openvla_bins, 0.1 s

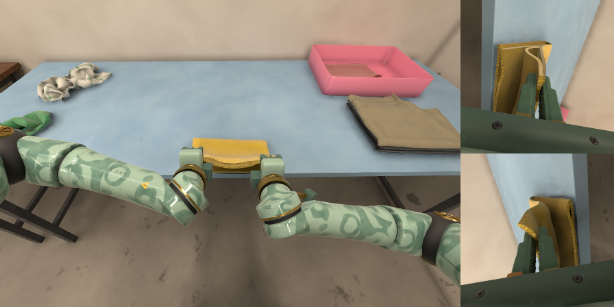R 94 22 532, 1 -42 91, 1 91 42, 6. L -89 12 536, -3 -33 94, 1 -95 -33, 6. Base. Head 0 50. Camera 487, 0 -64 -77

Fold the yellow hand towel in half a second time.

128 120 123 130 128 128 15 128 122 124 136 128 128 15 128 128 128 128 128
